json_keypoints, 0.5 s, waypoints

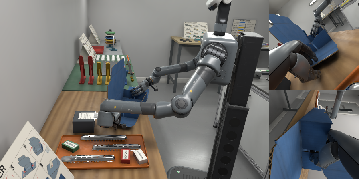R 543 -131 41, 81 27 -52, -19 96 20, 1, tips 17 41 122, 25 60 122, 6 56 125, -14 59 121. L 524 298 25, 5 -43 -90, -10 90 -43, 26, tips 17 -26 123, 25 -68 124, 6 -68 124, -14 -68 121. Base. Camera 173 1364 693, 22 -90 -37, -97 -26 5
{"right": {"points": [446.2, -163.0, 103.7, 545.4, -141.0, 38.9, 541.5, -121.3, 43.0], "thumb": [16.9, 41.1, 121.8], "index": [24.7, 59.9, 122.3], "middle": [5.6, 56.2, 125.0], "ring": [-13.6, 58.9, 121.1]}, "left": {"points": [518.3, 349.5, 133.3, 522.2, 318.3, 15.3, 526.6, 277.4, 35.0], "thumb": [16.7, -26.3, 123.4], "index": [25.5, -68.2, 124.3], "middle": [5.6, -68.5, 124.1], "ring": [-14.5, -68.0, 120.8]}, "base": [0.0, 0.0, 0.000]}

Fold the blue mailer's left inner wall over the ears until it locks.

{"right": {"points": [443.7, -163.3, 93.8, 544.0, -141.2, 30.9, 540.2, -121.9, 34.7], "thumb": [18.7, 51.4, 118.1], "index": [24.9, 59.7, 122.2], "middle": [5.6, 48.8, 121.7], "ring": [-13.6, 54.9, 119.8]}, "left": {"points": [524.3, 287.0, 163.7, 525.0, 283.9, 41.6, 525.7, 238.7, 51.5], "thumb": [16.7, -25.4, 123.5], "index": [25.4, -68.3, 124.3], "middle": [5.6, -68.5, 124.0], "ring": [-14.9, -67.4, 120.5]}, "base": [0.0, 0.0, 0.001]}
